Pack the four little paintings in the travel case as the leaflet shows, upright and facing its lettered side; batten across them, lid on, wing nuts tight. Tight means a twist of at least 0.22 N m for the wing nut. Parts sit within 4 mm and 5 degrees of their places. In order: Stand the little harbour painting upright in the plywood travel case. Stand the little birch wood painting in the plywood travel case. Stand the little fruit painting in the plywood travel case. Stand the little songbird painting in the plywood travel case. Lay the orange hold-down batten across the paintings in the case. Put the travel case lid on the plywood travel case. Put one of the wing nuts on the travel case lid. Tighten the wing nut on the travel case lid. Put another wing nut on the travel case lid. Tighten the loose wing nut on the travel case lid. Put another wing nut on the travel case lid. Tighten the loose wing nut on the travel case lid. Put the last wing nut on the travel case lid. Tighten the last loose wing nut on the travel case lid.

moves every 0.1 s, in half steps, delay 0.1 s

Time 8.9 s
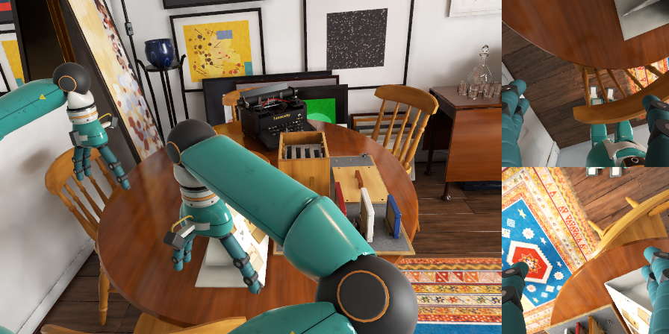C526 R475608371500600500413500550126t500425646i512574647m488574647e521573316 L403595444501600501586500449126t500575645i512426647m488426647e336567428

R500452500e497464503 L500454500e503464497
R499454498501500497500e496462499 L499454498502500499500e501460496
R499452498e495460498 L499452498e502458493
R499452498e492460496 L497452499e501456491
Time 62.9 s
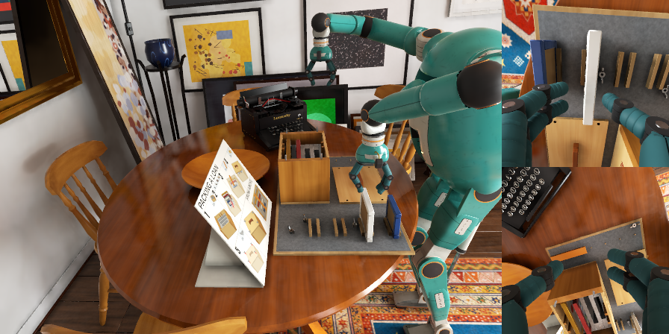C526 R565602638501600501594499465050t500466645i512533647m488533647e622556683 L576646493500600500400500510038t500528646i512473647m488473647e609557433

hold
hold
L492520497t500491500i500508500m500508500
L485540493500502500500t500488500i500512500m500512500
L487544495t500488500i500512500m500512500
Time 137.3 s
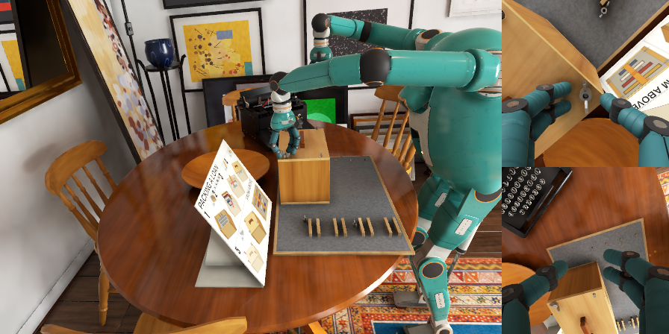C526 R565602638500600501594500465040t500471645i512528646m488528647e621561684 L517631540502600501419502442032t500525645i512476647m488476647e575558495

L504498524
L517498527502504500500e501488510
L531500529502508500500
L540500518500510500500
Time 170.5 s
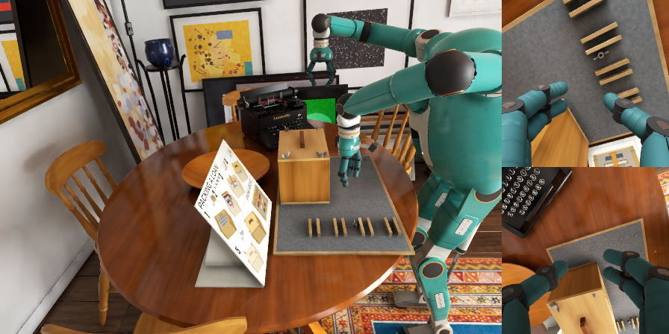C526 R565603638501600501594500465040t500471645i512528646m488528647e621562684 L563643505503600506451507413040t500529646i512472647m488472647e598553444

L514560473502452500500
L514584475502472500500
L510602479e486546505
L507592489e481542514
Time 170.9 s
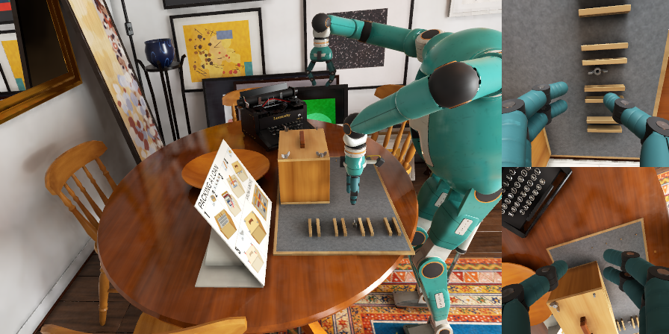C526 R565602638500600501594500465040t500471645i512528646m488528647e621561684 L566658500501600508479508402040t500529646i512472647m488472647e599558441

L504566496
L502534498
L500510500
hold
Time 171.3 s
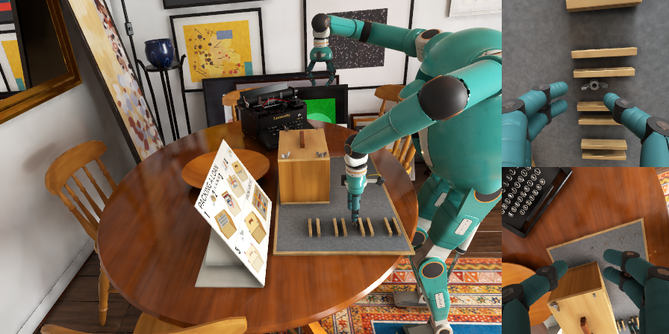C526 R565602638500600501594500465040t500471645i512528646m488528647e621561684 L566670498501600508479508403040t500529646i512472647m488472647e596565444

hold
hold
L496516500498500500500
L494530499
L496532500
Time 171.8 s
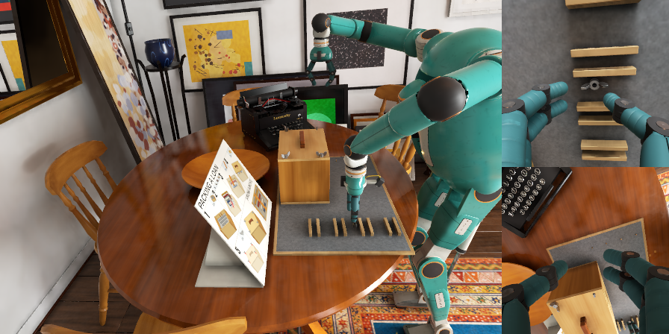C526 R565602638500600501594500465040t500471645i512528646m488528647e621561684 L566672499501600507479507403040t500529646i512472647m488472647e595566444

L498526500
L502520502
L506516501
L507508505
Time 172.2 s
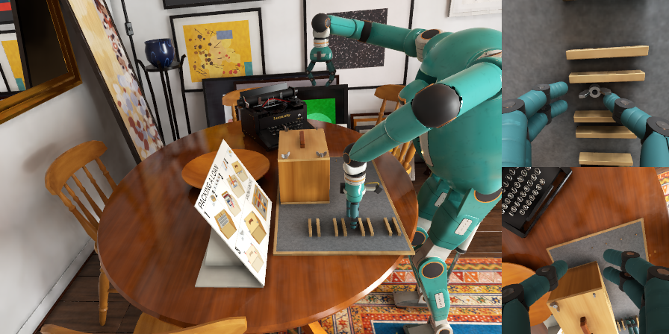C526 R565602638500600501594500465040t500471645i512528646m488528647e621561684 L566677499501600507479507402040t500529646i512472647m488472647e594570446

L509504509
L507500513
L507500515
L506500518
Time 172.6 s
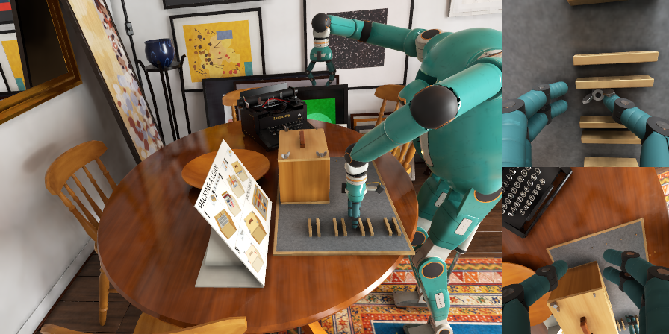C526 R565602638500600501594500465040t500471645i512528646m488528647e621561684 L567678501501600507479507402040t500529646i512472647m488472647e593571446

L506500520
L504500520
L504500518
L502500518
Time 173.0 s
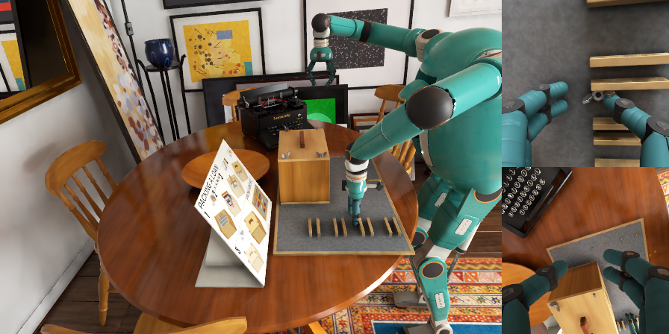C526 R565602638500600501594500465040t500471645i512528646m488528647e621561684 L568678505501600507479507402040t500529646i512472647m488472647e592572448

L502500520e489498515
L502500520
L504500520
L504502518
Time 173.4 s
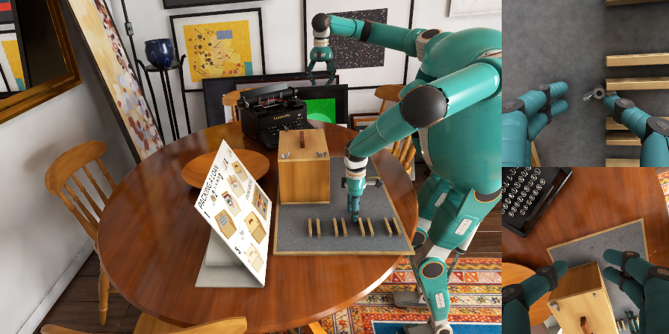C526 R565602638500600501594500465040t500471645i512528646m488528647e621561684 L569678509501600507479507402040t500529646i512472647m488472647e590572451

L503500516
L501500510
hold
hold
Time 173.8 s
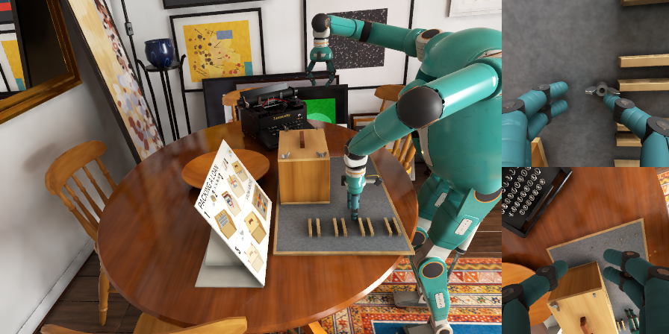C526 R565602638500600501594500465040t500471645i512528646m488528647e621561684 L569678512501600507479507402040t500529646i512472647m488472647e588573453

hold
L498500498500510500500t500495500i500506500m500506500
L498500496500522500500
L499500494500540500500t500495500
L503500494498554500500t500495499i500504499m500504499
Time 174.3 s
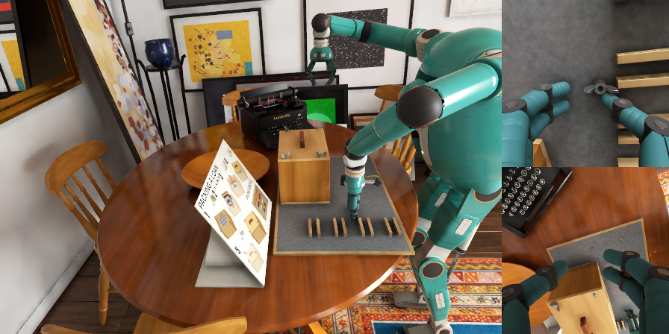C526 R565602638500600501594500465040t500471645i512528646m488528647e621561684 L569678511502600507471507404033t500526646i512476647m488475647e588573453

L505500493498566502500t500488496i500509497m500509497e495490509
L507500493498572502500t500499500i500501500m500501500
L507500491498574502500i500498501
L507500489500572500500
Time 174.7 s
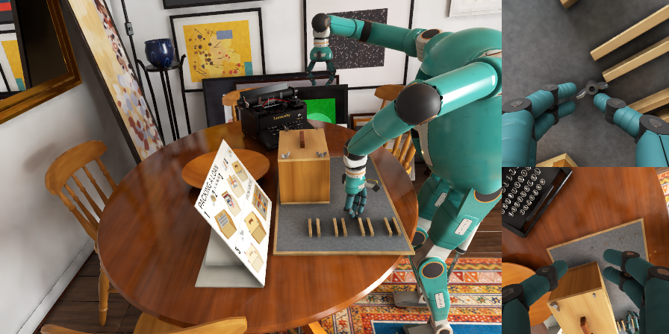C526 R565602638500600501594500465040t500471645i512528646m488528647e621561684 L570678510503600504431505428018t500517644i512483645m488482645e588571454

L505500489500566500500e496490504
L503500490498556500500i500499500
L501500492498540502500
L501500494500526502500
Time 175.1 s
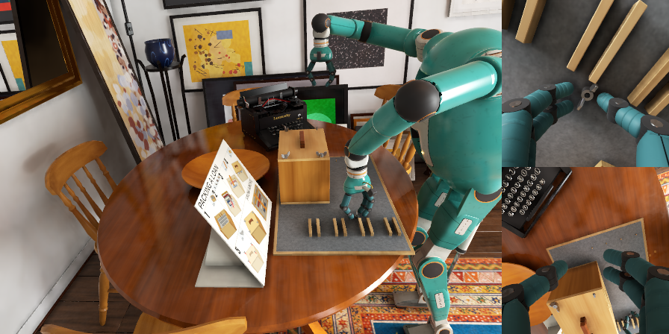C526 R565602638500600501594500465040t500471645i512528646m488528647e621561684 L571678508504600502405505468026t500522645i512479647m488479647e587569455

L502500496500512500500
hold
L500500500500500500500
hold
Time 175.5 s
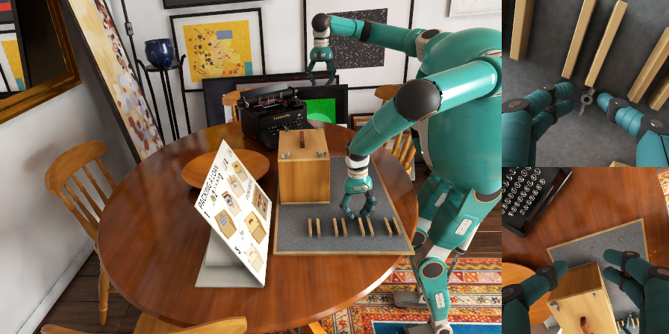C526 R565602638500600501594500465040t500471645i512528646m488528647e621561684 L571678507504600501402504480027t500522645i512479647m488479647e587569454

hold
L498502500
L496504500
hold
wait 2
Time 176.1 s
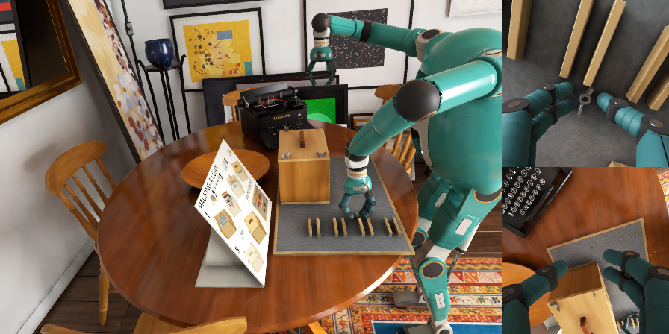C526 R565602638500600501594500465040t500471645i512528646m488528647e621561684 L571678507504600501402504480026t500522645i512478647m488479647e587569454

Lt500496500i500505500m500505500
hold
Lt500496500i500505500m500505500
L500502500t500496500i500505500m500505500
Lt500496500i500505500m500505500
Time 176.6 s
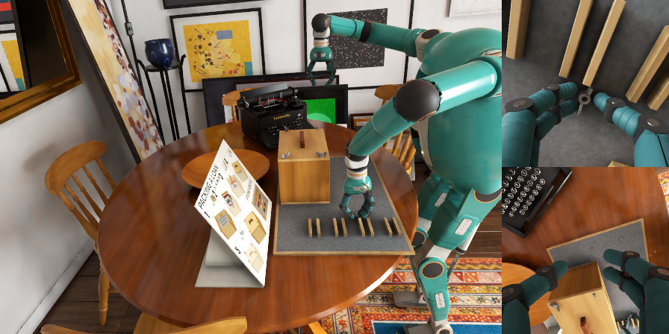C526 R565602638500600501594500465040t500471645i512528646m488528647e621561684 L571678507504600501402504480018t500518645i512483647m488484647e587569455

Lt500496500i500505500m500505500
Lt500496500i500505500m500505500
Lt500496500i500505500m500505500
Lt500501500i500506500m500501500
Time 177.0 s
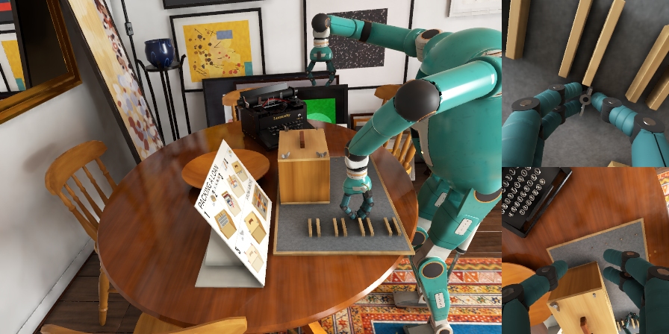C526 R565602638500600501594500465040t500471645i512528646m488528647e621561684 L571678507504600501402504480009t500515645i512489647m488488647e587569455

Lt500501500i500506500
Lt500498499i500501499m500503499
Lt500494498i500502498m500506498
Lt500490497i500504497m500508497
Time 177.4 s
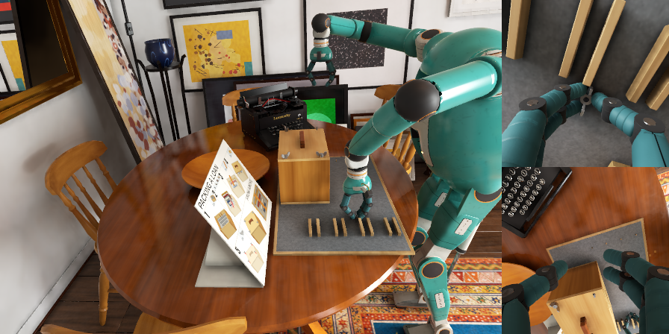C526 R565602638500600501594500465040t500471645i512528646m488528647e621561684 L571678507504600501402504480007t500515645i512493647m488489647e587569455

L500500500
Lm500507497
hold
hold
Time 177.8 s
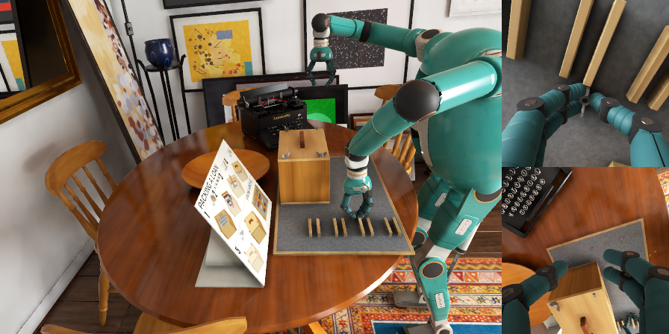C526 R565602638500600501594500465040t500471645i512528646m488528647e621561684 L571678507504600501402504480004t500513645i512494646m488490647e587569455

L500468500
L500432500
L498400500
L500386502e528428477
